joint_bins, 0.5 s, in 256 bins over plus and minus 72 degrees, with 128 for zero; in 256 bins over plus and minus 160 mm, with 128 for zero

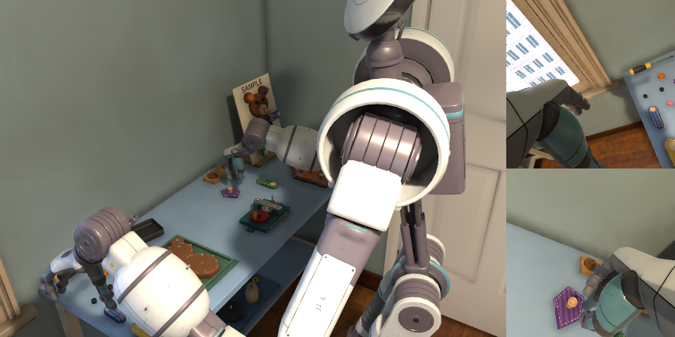R joints 12 30 1 106 8 -76 39, 607 -459 66, 1 0 -100, 85 -53 1, 26, tips 21 35 153, 34 81 155, 9 81 155. L joints 23 31 6 116 31 -91 8, 624 396 241, 0 0 -100, -100 0 0, 119, tips 21 13 152, 30 -130 154, 6 -130 154. Torso joints 554. Base. Camera -64 1046 1045, 32 -81 -50, -94 -34 -4

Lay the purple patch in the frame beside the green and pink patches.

130 125 125 121 124 133 129 55 128 128 128 128 128 128 128 128 128 128 128 128 128 128 128 128 255 128 128 128 128 128 128 128 128 128 128 128 128 128
